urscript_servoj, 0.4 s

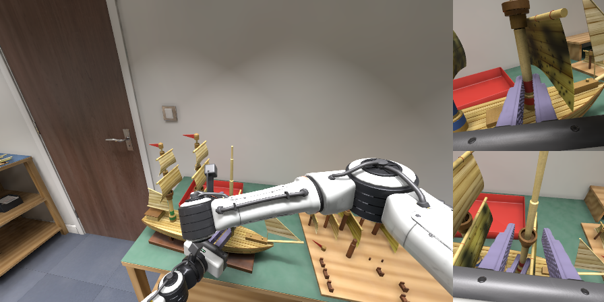R joints 92 13 -101 100 35 -102 -69, 597 -90 267, 79 -35 -50, -41 -91 -1, 47. L joints 31 13 -57 79 -43 -8 76, 611 -96 132, 74 -66 -9, -66 -75 0, 15. Torso joints 390. Base. Camera 161 -14 624, 91 -14 -40, -15 -99 0
servoj([1.6139, 0.2269, -1.7682, 1.7453, 0.6060, -1.7792, -1.2029]) # right
rq_move(161) # right
servoj([0.5415, 0.2314, -1.0030, 1.3759, -0.7501, -0.1428, 1.3280]) # left
rq_move(226) # left
set_torso([0.390])
set_base([0.000, 0.000, 0.0000])

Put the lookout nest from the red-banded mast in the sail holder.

servoj([1.5918, 0.2342, -1.7896, 1.7046, 0.5769, -1.7298, -1.2081]) # right
servoj([0.5409, 0.2312, -1.0022, 1.3760, -0.7509, -0.1423, 1.3279]) # left
rq_move(255) # left
set_base([0.000, 0.000, -0.0002])
